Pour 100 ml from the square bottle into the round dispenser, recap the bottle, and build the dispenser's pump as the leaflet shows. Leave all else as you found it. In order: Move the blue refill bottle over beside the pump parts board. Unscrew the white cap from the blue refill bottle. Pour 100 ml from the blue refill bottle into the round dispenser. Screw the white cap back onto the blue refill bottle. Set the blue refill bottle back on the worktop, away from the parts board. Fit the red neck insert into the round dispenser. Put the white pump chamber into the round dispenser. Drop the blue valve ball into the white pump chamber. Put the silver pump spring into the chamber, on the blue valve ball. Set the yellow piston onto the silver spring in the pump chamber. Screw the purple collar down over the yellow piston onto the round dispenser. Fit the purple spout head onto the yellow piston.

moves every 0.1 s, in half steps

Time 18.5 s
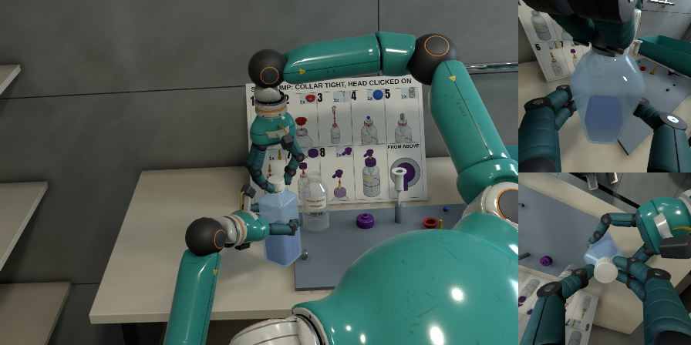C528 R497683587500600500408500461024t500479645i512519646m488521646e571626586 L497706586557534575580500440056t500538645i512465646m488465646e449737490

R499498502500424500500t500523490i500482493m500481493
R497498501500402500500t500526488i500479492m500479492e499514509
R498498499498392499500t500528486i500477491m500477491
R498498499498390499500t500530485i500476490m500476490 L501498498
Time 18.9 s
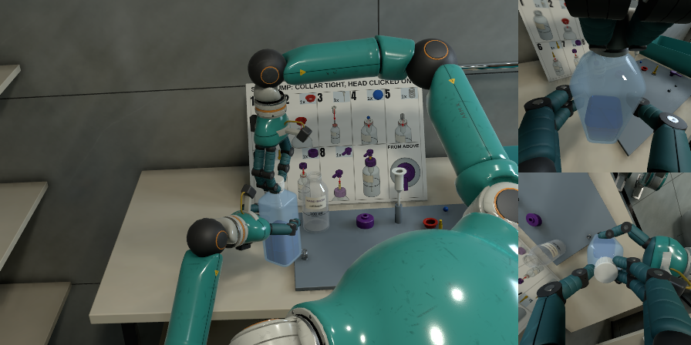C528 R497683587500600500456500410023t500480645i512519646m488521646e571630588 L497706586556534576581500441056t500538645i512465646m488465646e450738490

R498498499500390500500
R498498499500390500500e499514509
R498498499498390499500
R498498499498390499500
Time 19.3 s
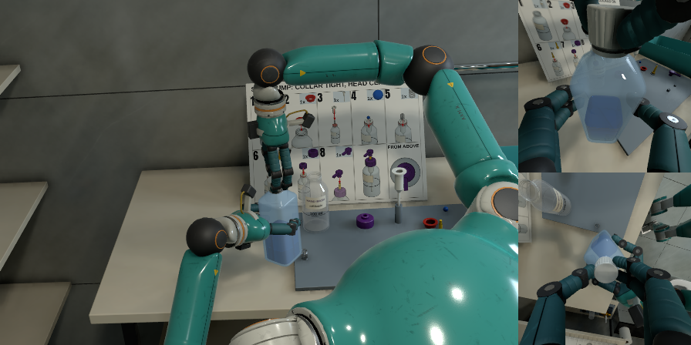C528 R496682587500600500536500407023t500480645i512519646m488521646e570634590 L497706586556534576580500441056t500538645i512465646m488465646e449737490

R500500500500392500500
R500498500500392500500
R499498497500392500500e498512506
R499498497500392500500
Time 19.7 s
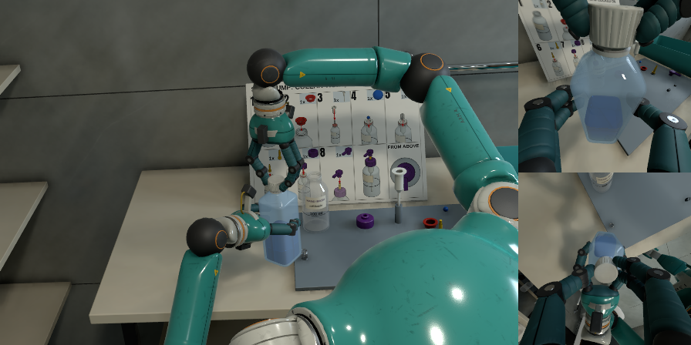C528 R496682587500600500593500463023t500480645i512519646m488521646e569638592 L497706586556534576580500441056t500538645i512465646m488465646e449737490

R499498497500390500500
R501500498498390499500
R500498500498392499500
R499498497500392500500e498510503
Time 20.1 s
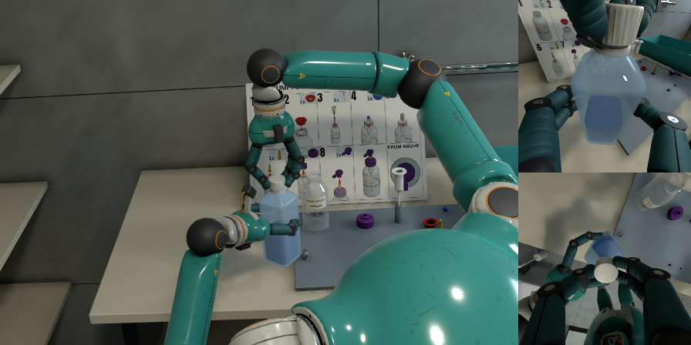C528 R496682587501600500591499542023t500480645i512519646m488521646e568642594 L497706586556534576580500441056t500538645i512465646m488465646e449737490

R499498497499392502500
R501498498500392500500
R501498498498390499500e498510503
R501498498498390499500e501494498
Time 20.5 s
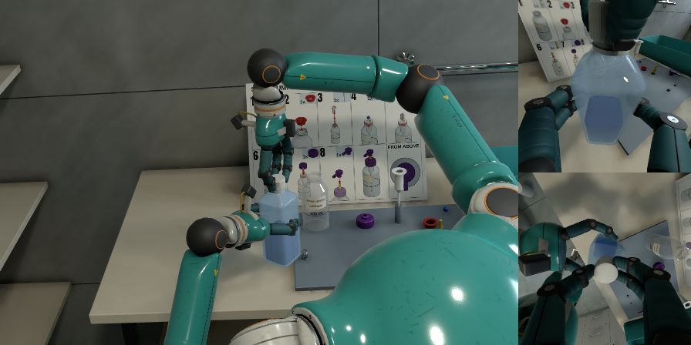C528 R496682586500600500531500595023t500480645i512519646m488521646e567644595 L497706586556534576580500441056t500538645i512465646m488465646e449737490

R501498498500392500500
R501498498500392500500e502502501
R502500501498392499500e504494498
R502498501498392499500
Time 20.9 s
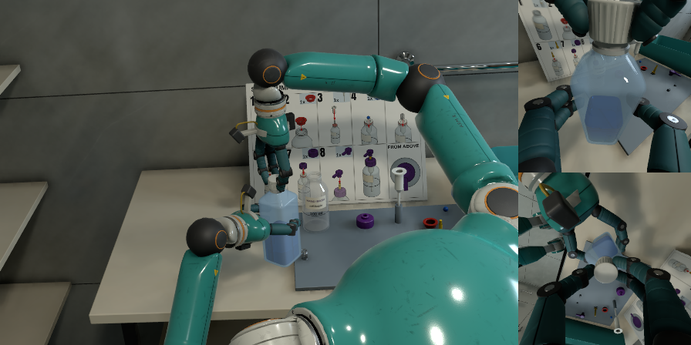C528 R497682586500600500451500587023t500480645i512519646m488521646e568643594 L497706586556534576580500441056t500538645i512465646m488465646e449738490

R500496500498392499500
R500498500498396499500e498510503
R500498500500422500500
R500498500500454500500
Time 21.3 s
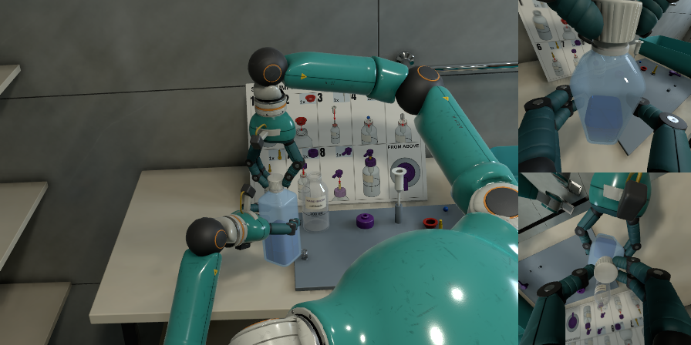C528 R497682586500600500406500534023t500480645i512519646m488521646e567645595 L497706586556534576580500441056t500538645i512465646m488465646e449737490

R500500500500480500500
hold
hold
Rt500523490i500482493m500481493
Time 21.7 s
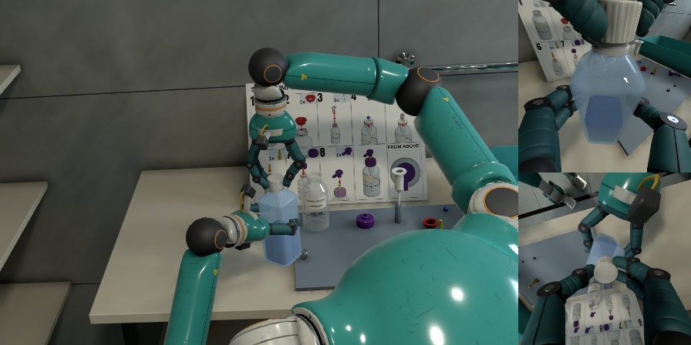C528 R497682586500600500403500525023t500480645i512519646m488521646e567646595 L497706586556534575580499441056t500538645i512465646m488465646e449737490

Rt500508497i500494498m500493498
Rt500499500i500501500m500501500
Rt500498500i500502500m500502500
Rt500498500i500503500m500503500
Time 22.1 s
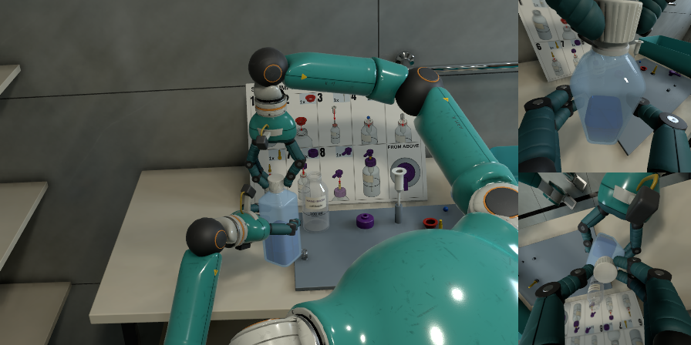C528 R497682586500600500403500525027t500477645i512521646m488522647e567646595 L497706586556534575580499441056t500538645i512465646m488465646e449737490

Rt500497500i500504500m500504500
Rt500494500i500507500m500506500
hold
Rm500503500
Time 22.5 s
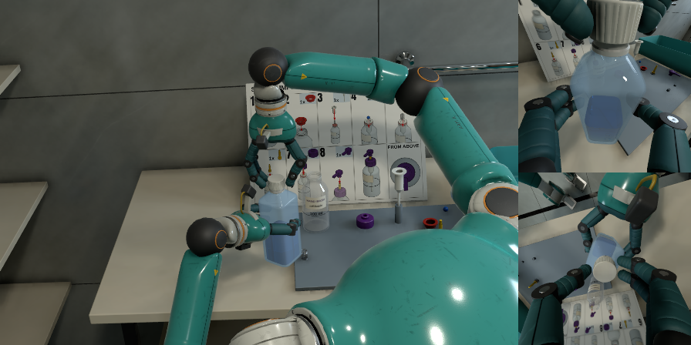C528 R497682586500600500403500525038t500472645i512527646m488527647e567646595 L497706586556534575580500440056t500538645i512465646m488465646e449737490

hold
R500500500500504500500
R500500500500522500500
R500500500500548500500
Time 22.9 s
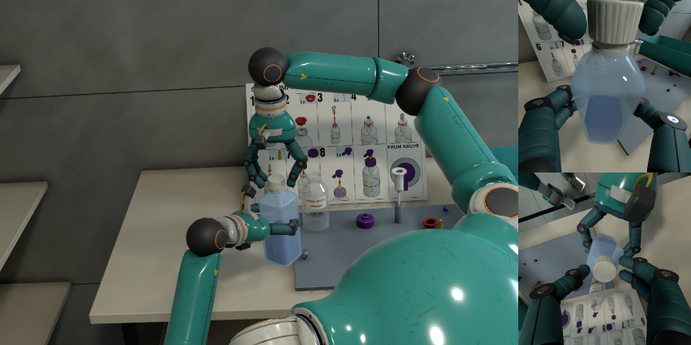C528 R497682586500600500405500532041t500470645i512528646m488528647e567646595 L497706586556534575580500440056t500538645i512465646m488465646e449737490

R501500498500576500500
R501500498500596500500
R498498499500606500500e503480492
R500500500500608500500
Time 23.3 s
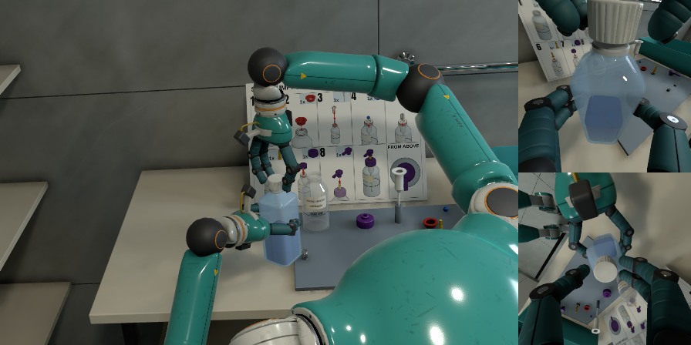C528 R497682586500600500446500584041t500470645i512528646m488528647e568643594 L497706586556534575580500440056t500538645i512465646m488465646e449737490

R500500500502608501500
R500500500502608501500
R498500499499610502500e506480492
R500500500499610502500
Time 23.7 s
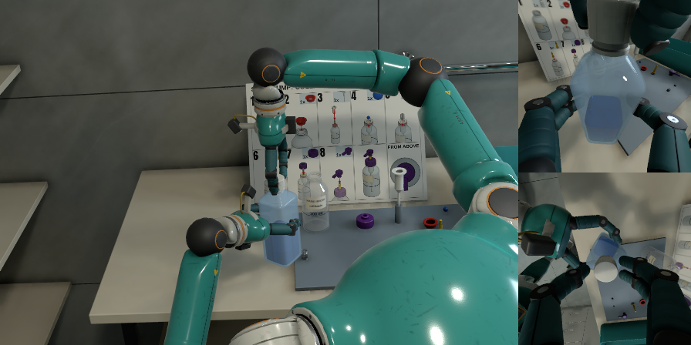C528 R496682586500600500525500597041t500470645i512528646m488528647e569640593 L497706586556534575580500440056t500538645i512465646m488465646e449738490

R500498500502608501500
R500500500500608500500
R500500500500608500500e504480491
R499500502500608500500
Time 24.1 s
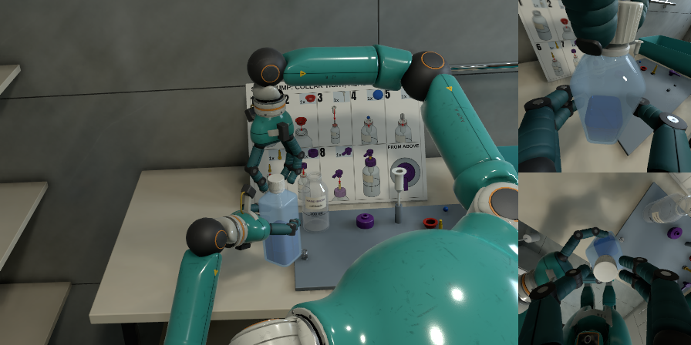C528 R496682586500600500588500548041t500470645i512528646m488528647e570636591 L497706586556534575580500440056t500538645i512465646m488465646e449737490

R500500500500608500500
R500502500500608500500
R502500501502608501500e503478488
R502500501502608501500
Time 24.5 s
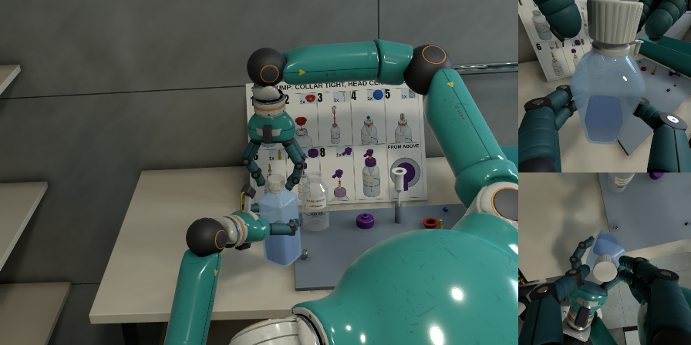C528 R496682587500600500595500469041t500470645i512528646m488528647e570632589 L497706586556534575580500440056t500538645i512465646m488465646e449737490

R500498500500608500500
R500500500500610500500e500478486
R500500500500610500500
R503500499500608500500
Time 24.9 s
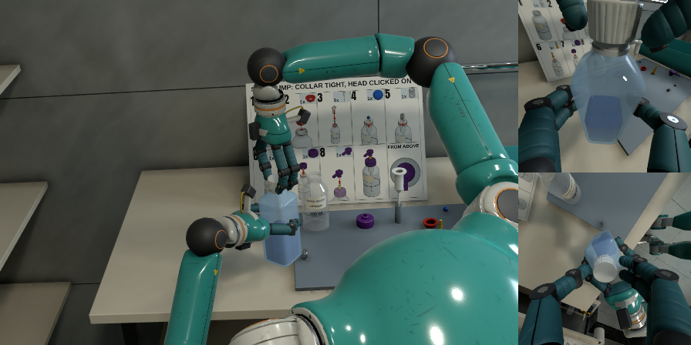C528 R496682587500600500541500409041t500470645i512528646m488528647e571627586 L497706586556534575580500440056t500538645i512465646m488465646e449737490

R503500499500608500500
R502500501502608501500e501494496
R500498500502608501500e499502502
R500500500500608500500
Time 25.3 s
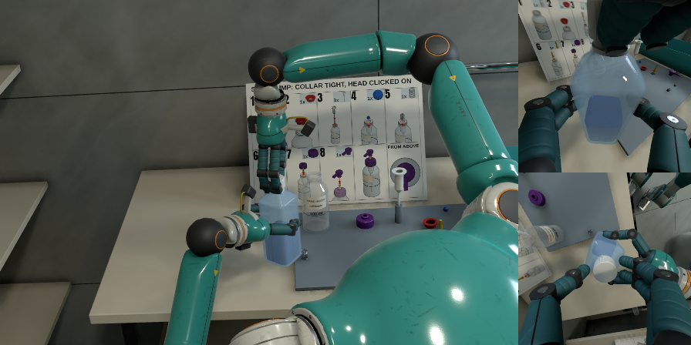C528 R497682587500600500462500407041t500470645i512528646m488528647e571626585 L497706586556534575580500440056t500538645i512465646m488465646e449738490

R501500498500602500500
R501500498500590500500
R501500498500556500500
R500500500500520500500
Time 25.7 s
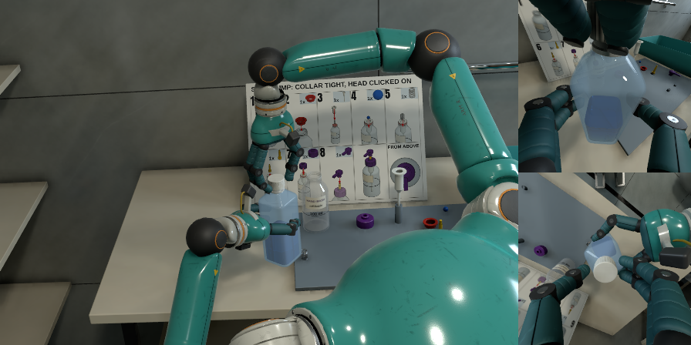C528 R497682586500600500415500448041t500470645i512528646m488528647e571623583 L497706586556534575580500440056t500538645i512465646m488465646e449737490

hold
hold
Rt500504500i500496500m500496500
Rt500505500i500495500m500495500
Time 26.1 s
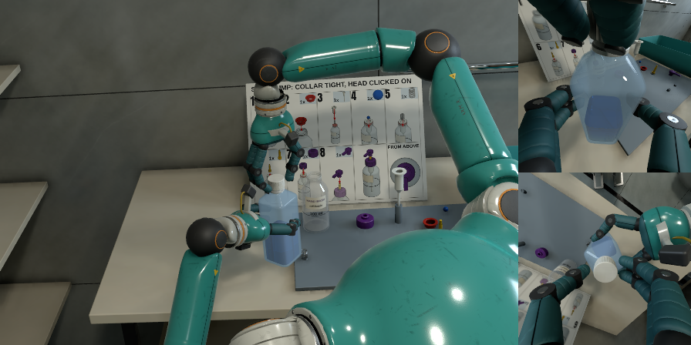C528 R497682587500600500414500449040t500471645i512528646m488528647e571623583 L497706586556534575580500440056t500538645i512465646m488465646e449737490

Rt500505500m500495500
Rt500505500i500495500m500495500
Rt500505500i500496500m500495500 Li500532491m500531490
Rt500505500i500496500m500495500
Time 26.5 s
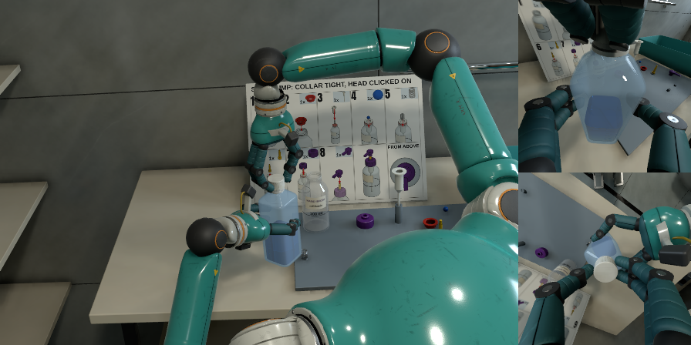C528 R497682587500600500414500448028t500477646i512522646m488522647e571623583 L497706586556534575580500440056t500538645i512465646m488465646e449737490

Rt500499500i500495500m500500499
Rt500506498i500496499m500495499
Rt500519492i500488495m500486495
Rt500529487i500481492m500479492
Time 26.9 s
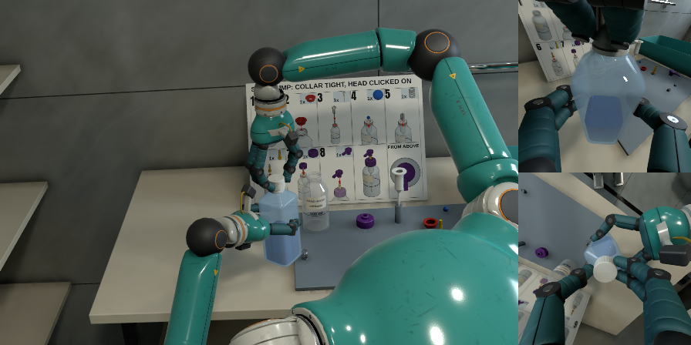C528 R497682587500600500414500448025t500478645i512520646m488521646e571623583 L497706586556534575580500440056t500538645i512465646m488465646e449737490

Rt500523490i500485494m500483494
Rt500521491i500484494
hold
hold
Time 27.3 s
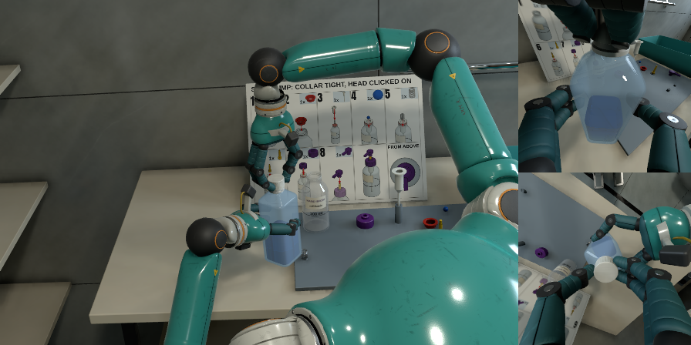C528 R497682587500600500414500448024t500479645i512520646m488521646e571623583 L497706586556534575580500440056t500538645i512465646m488465646e449737490

R500500500500478500500
R500500500500450500500
R500500500500422500500
R500498500500402500500
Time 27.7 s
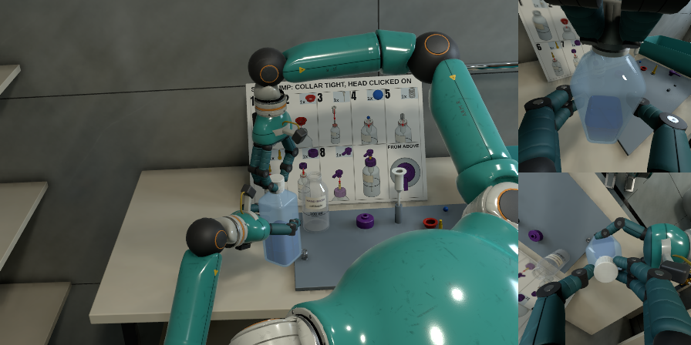C528 R497682587500600500437500422024t500479645i512520646m488521646e571626585 L497706586556534576580500441056t500538645i512465646m488465646e449737490

R500498500498394499500
R498498499498392499500
R498500499500392500500
R500498500500392500500
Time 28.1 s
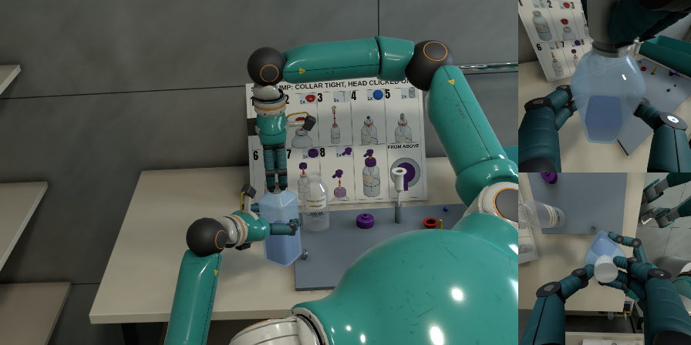C528 R496682587500600500513500401024t500479645i512520646m488521646e571631588 L497706586556534576580500441056t500538645i512465646m488465646e449738490

R500498500500392500500e497514508
R498498499500392500500
R498498499500392500500
R498498499500390500500
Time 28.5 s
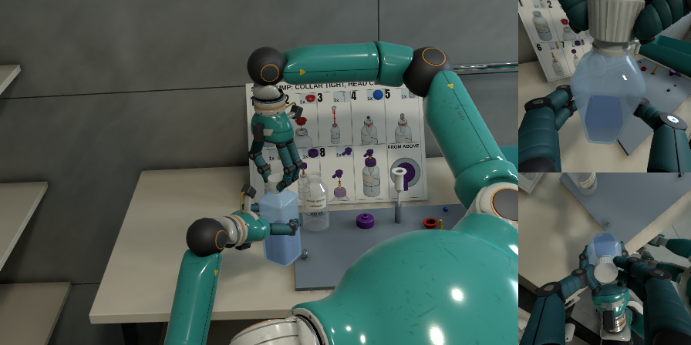C528 R496682587500600500581500441024t500479645i512520646m488521646e570635591 L497706586556534576580500441056t500538645i512465646m488465646e449738490

R499498497500390500500e497514508
R501498498500396500500
R501500498500420500500t500523490i500483494m500482493
R500502500500448500500t500525488i500481492m500479492
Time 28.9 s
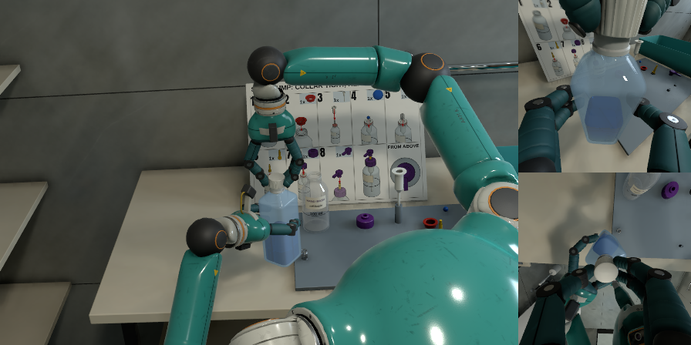C528 R496682586500600500599500511024t500479645i512520646m488521646e569638592 L497706586556534576580500440056t500538645i512465646m488465646e449737490

R500500500500474500500t500527488i500480492m500478492
hold
hold
R500498500500500500500t500524489i500481493m500480492
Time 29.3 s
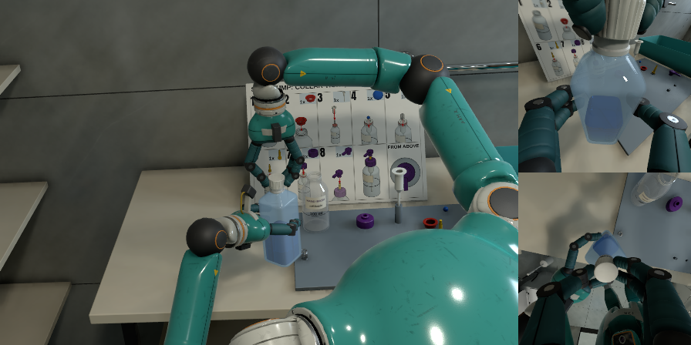C528 R496682586500600500597500522023t500480645i512520646m488520646e569639593 L497706586556534575580500440056t500538645i512465646m488465646e449737490

R500496500t500520492i500484495m500483494
R500494500i500484494
R500492500
R500492500
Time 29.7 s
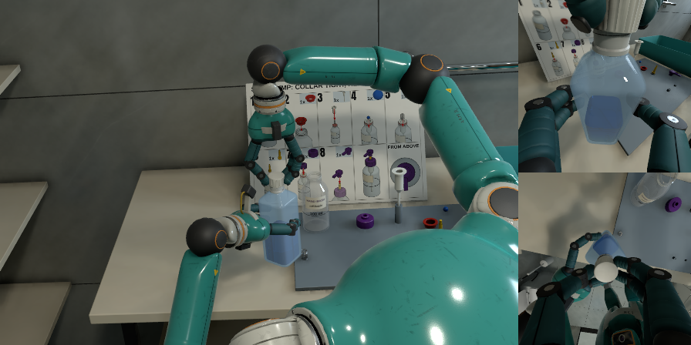C528 R496681587500600500597500522024t500479645i512520646m488520646e569638592 L497706586556534575580500440056t500538645i512465646m488465646e449737490

R499492497
R499492497
R500490500
R500492500
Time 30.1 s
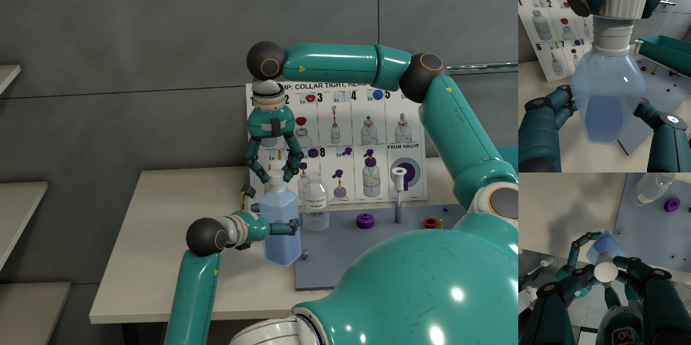C528 R496679586500600500597500522024t500479645i512520646m488520646e569638592 L497706586556534575580500440056t500538645i512465646m488465646e449737490

R500496500
R500498500t500522491i500483494m500482494
hold
Rt500523490i500482493m500482493
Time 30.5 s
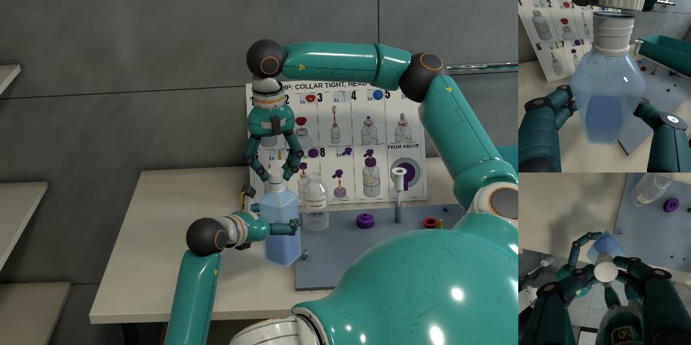C528 R496678586500600500597500522024t500479645i512520646m488520646e568637592 L497706586556534575580500440056t500538645i512465646m488465646e449737490

R500498500500502500500
R503482502502512504500t500524489i500480492m500480492
R507468504505526511500t500525489
R520472513504552522500i500479492e558480501
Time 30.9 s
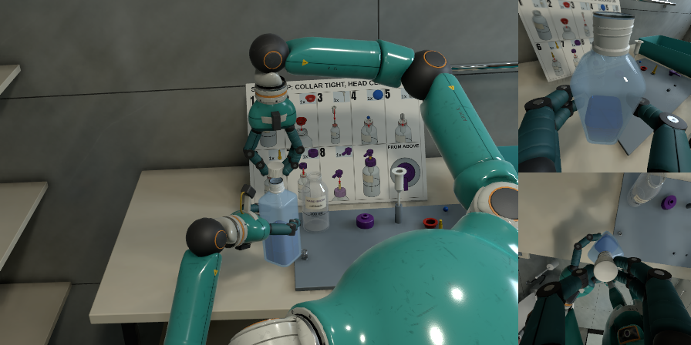C528 R497676587498600501599502516023t500479645i512520646m488519646e571636591 L497706586556534575580500440056t500538645i512465646m488465646e449737490

R533488522505576532500t500526488 L501498503
R545502530500588539500i500478491 L501490520504500505500
R549512535495592543500t500527487i500477490m500481492 L502482540508500513500
R551522539489590545500m500480492 L503480556514500519500
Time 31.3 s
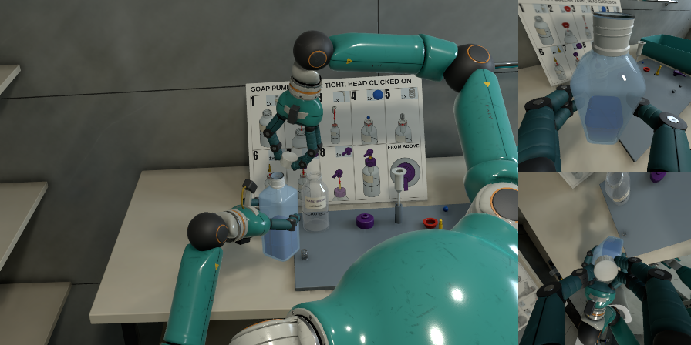C528 R505674594473596512583530453023t500479645i512521646m488519646e593636593 L497704591555534576580505440056t500538645i512465646m488465646e449735494

R552526540483588549500t500528486i500476490 L503480563519500525500
R556532543477586552500e625536483 L502486562521500529500
R559538545470582555500 L501490559523500530500
R561546549465578558500 L502492554523500530500
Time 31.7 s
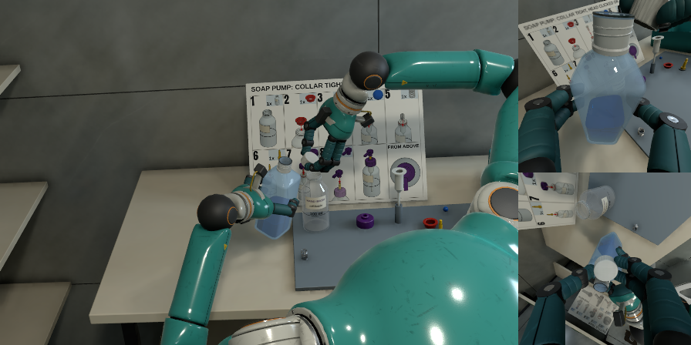C528 R516681604449583524522539411023t500480645i512520646m488519646e620644590 L498701604548533582576530443056t500538645i512465646m488465646e450728502

R564552551461572558500t500529486i500475490m500479492 L501496552523500530500e510484524
R563552550461562553500 L502498550523500530500e511488522
R558552547466550547500 L503500548523500530500e508486520
R546542536475534534500 L501500549523500530500e508484520
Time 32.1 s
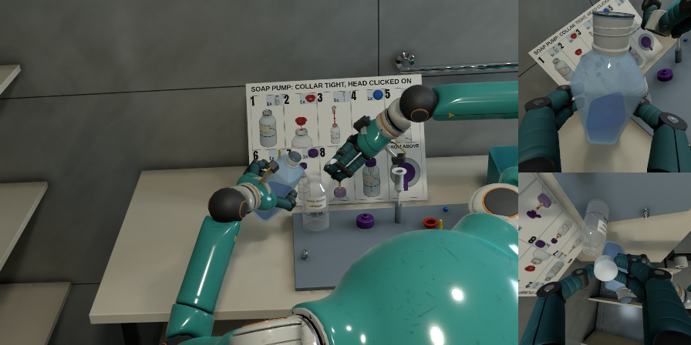C528 R530692615432566532466510406023t500480645i512521646m488519646e642654578 L498701616541528587566556450056t500538645i512465646m488465646e452725507

R531530526484518520500 L500500550523500530500
R514516512493508510500 L500502553523500530500
R504504505 L502502557522500532500
R500500500 L502500564522500532500
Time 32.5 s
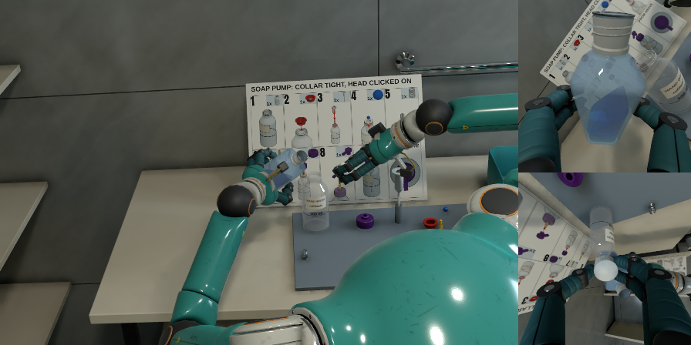C528 R534696619428561534457500410023t500480645i512521646m488519646e646655574 L498701628535522591550578462056t500538645i512465646m488465646e454720512

L502500569523500530500
L502494557523500530500
Ri500474488m500480492 L503488538521500529500
L502484518523500527500
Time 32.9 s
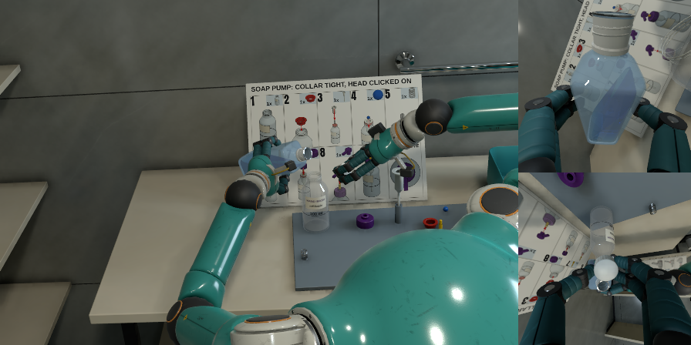C528 R534697619429561534457500410022t500480645i512521646m488518646e646655574 L498700641532514594531592476056t500538645i512465646m488465646e457713518

L502482504521500526500
L501484498515500520500
L502488497510500514500
L501494498506500509500t500460486m500531491
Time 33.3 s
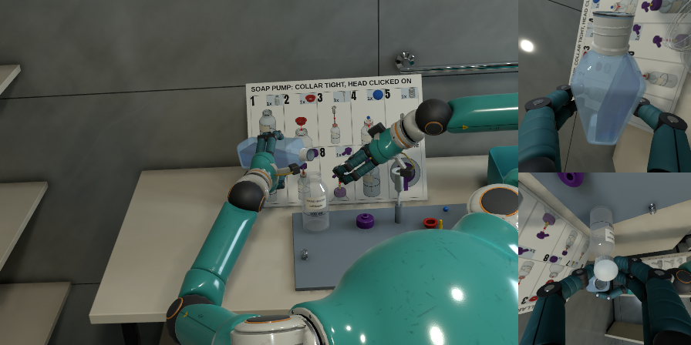C528 R534696618429561534458500409022t500480645i512521646m488518646e646655574 L499697641530507595516598488056t500538645i512466646m488465646e457713518

hold
hold
hold
hold
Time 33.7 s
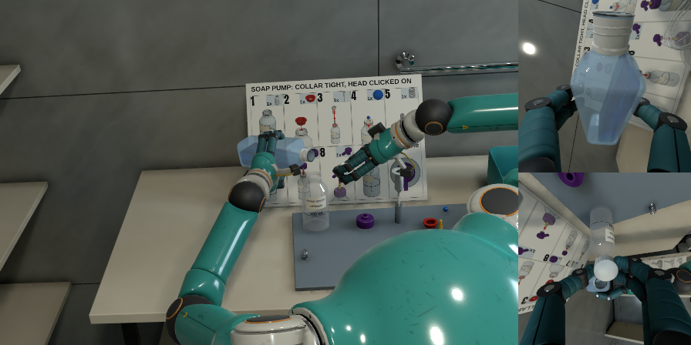C528 R534696619429561534458500409023t500480645i512521646m488518646e646655574 L499697641530506595514598489055t500538645i512465646m488465646e457713518

hold
hold
hold
hold
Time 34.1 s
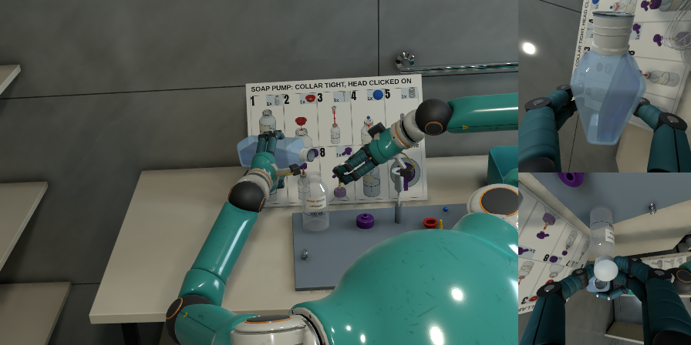C528 R534696619429561534458500409023t500480645i512520646m488518646e646655574 L499697641530506595515598489055t500538645i512465646m488465646e457713518

hold
hold
hold
hold
